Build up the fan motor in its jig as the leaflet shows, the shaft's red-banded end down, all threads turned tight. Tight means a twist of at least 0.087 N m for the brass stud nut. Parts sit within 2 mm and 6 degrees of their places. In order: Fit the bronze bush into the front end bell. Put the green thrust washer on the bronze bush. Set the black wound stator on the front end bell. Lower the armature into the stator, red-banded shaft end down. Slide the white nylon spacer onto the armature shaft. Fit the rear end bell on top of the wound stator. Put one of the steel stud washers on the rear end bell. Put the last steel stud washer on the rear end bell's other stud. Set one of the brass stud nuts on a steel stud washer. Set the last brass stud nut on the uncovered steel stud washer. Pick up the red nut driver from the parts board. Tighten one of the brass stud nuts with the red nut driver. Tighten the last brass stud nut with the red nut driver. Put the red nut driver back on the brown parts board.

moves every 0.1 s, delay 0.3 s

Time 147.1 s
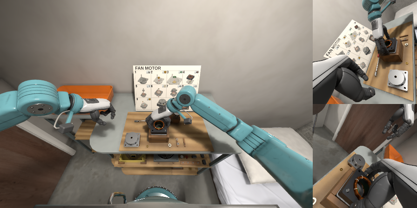C546 R505617324501600500400501506073t515504624i523592625m506592625e585585285 L450593319500600500433500426012t515473625i515434626m506457574e371554265 E500547

R500493500
R500488499
R500484500
R500484499
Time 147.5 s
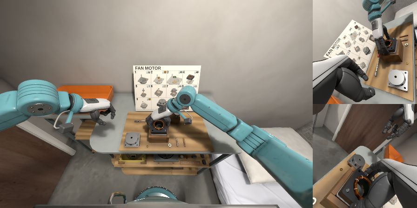C546 R505617324501600500400501506073t515504624i523592625m506592625e585585285 L450593319500600500433500426012t515473625i515434626m506457574e371554265 E500547

R500485500
R500486500
R500490500
hold
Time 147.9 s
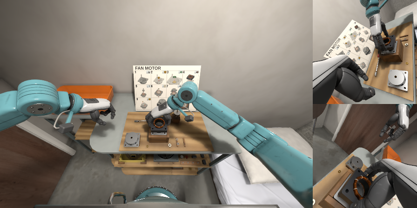C546 R505612324501600500400501506073t515504624i523592625m506592625e585584286 L450593319500600500433500426012t515473625i515434626m506457574e371554265 E500547

hold
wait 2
R499500499501500500500
R499501499
R500501500
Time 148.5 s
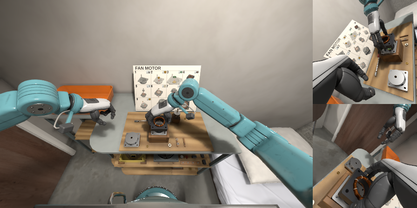C546 R505609324501600500400501506073t515504624i523592625m506592625e585582287 L450593319500600500433500426012t515473625i515434626m506457574e371554265 E500547

R500501500t504542493
R500501500
R500501500
R500501500
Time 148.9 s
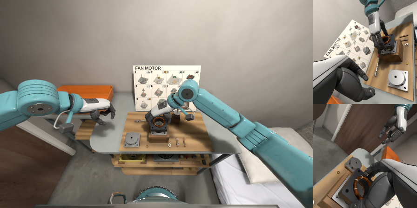C546 R505610324501600501400501506073t515504624i523592625m506592625e585583287 L450593319500600500433500426012t515473625i515434626m506457574e371554265 E500547

R500502499
R500503499
R500504500
R500504500
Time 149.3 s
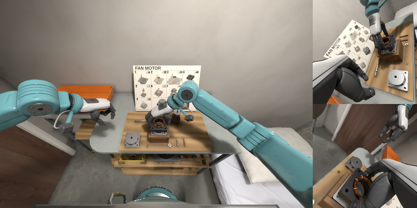C546 R505612324501600501400501506073t516504624i523592625m506592625e585583286 L450593319500600500433500426012t515473625i515434626m506457574e371554265 E500547

R500504499
R500504499
R500504500
R500504500
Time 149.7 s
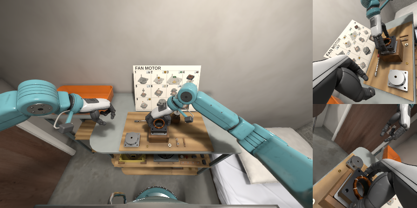C546 R505614324501600501400501506073t516504624i523592625m506592625e585584285 L450593319500600500433500426012t515473625i515434626m506457574e371554265 E500547

R500503500
R500501500
R500500499
R500501499
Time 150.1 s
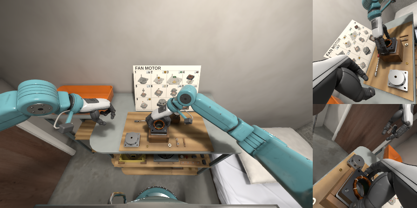C546 R505616324501600501400501506073t516504624i523592625m506592625e585585285 L450593319500600500433500426012t515473625i515434626m506457574e371554265 E500547

R500501500
R500502500
R500498500
hold
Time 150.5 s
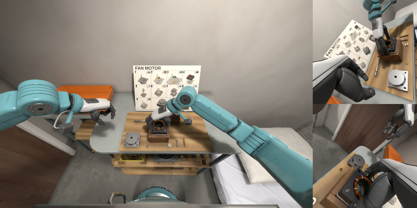C546 R505617324501600501400501506073t516504624i523592625m506592625e585586284 L450593319500600500433500426012t515473625i515434626m506457574e371554265 E500547

R500498499
hold
hold
hold
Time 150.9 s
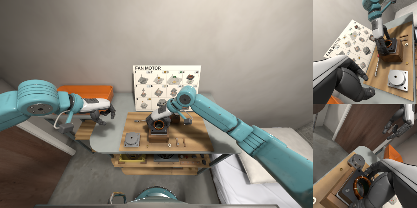C546 R505617324501600501400501506073t516504624i523592625m506592625e585585284 L450593319500600500433500426012t515473625i515434626m506457574e371554265 E500547

hold
R500493500
R500488500t502542493m500479497
R500484500
R500484499
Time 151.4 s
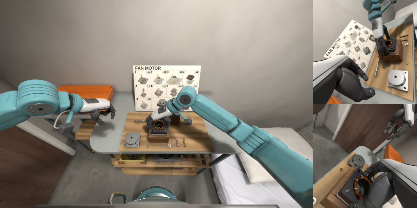C546 R505617324501600501400501506073t516504624i523592625m506592625e585585284 L450593319500600500433500426012t515473625i515434626m506457574e371554265 E500547

R500485499
R500486500
R500490500
hold
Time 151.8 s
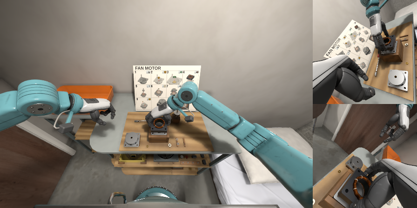C546 R505612324501600501400501506073t515504624i523592625m507592625e585584286 L450593319500600500433500426012t515473625i515434626m506457574e371554265 E500547

hold
hold
R500499500
R499500500500499501500
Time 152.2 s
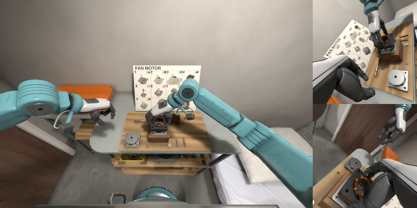C546 R505609324501600501400501506073t515504624i524592625m507592625e585582287 L450593319500600500433500426012t515473625i515434626m506457574e371554265 E500547

R499501500
R500501500
R500501500
R500501500
R500501500
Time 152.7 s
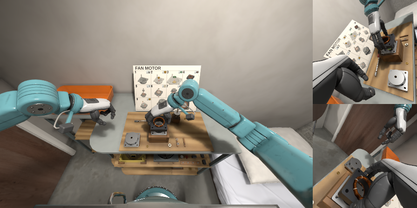C546 R505610324500600501400500505073t515504624i524592625m507592625e585583286 L450593319500600500433500426012t515473625i515434626m506457574e371554265 E500547

R500500500
R500501500
R500503500
R500504500
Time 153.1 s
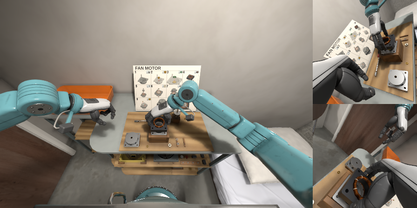C546 R505611324500600501400500505073t515504624i524592625m507592625e585583286 L450593319500600500433500426012t515473625i515434626m506457574e371554265 E500547

R500504500
R500504499
R500504499
R500504499
